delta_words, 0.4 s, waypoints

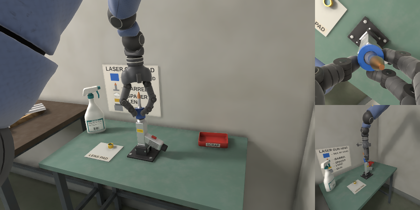R -88 329 791, 0 100 -2, 96 1 30, 19, tips 0 -22 175, 15 29 180, -15 9 173. Base. Camera 525, -2 36 93, 100 6 0

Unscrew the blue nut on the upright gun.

R right 1 up 1 away 2 tipaway 1 ccw 25 close 15t500514495i500479493m500502502 B500500500
